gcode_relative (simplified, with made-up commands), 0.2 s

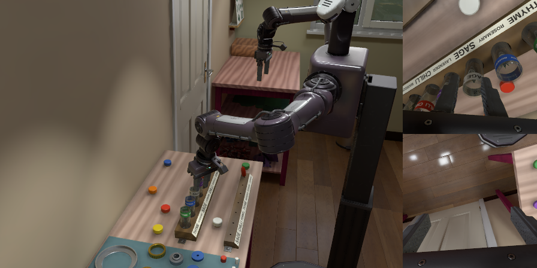R 397 -319 366, 0 0 -100, 0 100 0, 110. L 420 342 132, 17 -12 -98, 49 87 -2, 30. Base. Camera -45 1392 912, 36 -82 -44, -91 -41 1

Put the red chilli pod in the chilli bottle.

T1 G91 G1 X0.2 Y-0.4 Z-0.1
T2 G91 G1 X-11.6 Y-45.9 Z-1.2 A-1.0 B0.8 C0.0 S30.3
